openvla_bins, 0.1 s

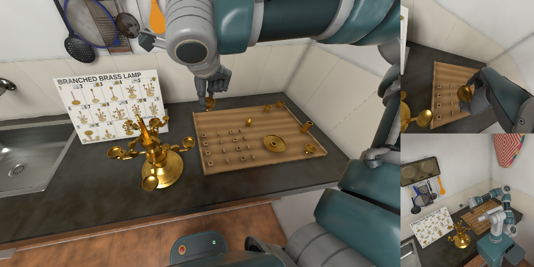R 22 -99 398, 4 64 77, 40 -72 57, 24, tips 14 19 124, 15 72 125, 7 45 62, -10 43 56, -22 42 51. Base. Head -10 50. Camera 543, 0 -64 -77

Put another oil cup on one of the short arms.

110 131 114 128 117 114 23 128 128 128 128 128 128 128 128 128 128 128 128 128 128 128 128 128 128 128 128
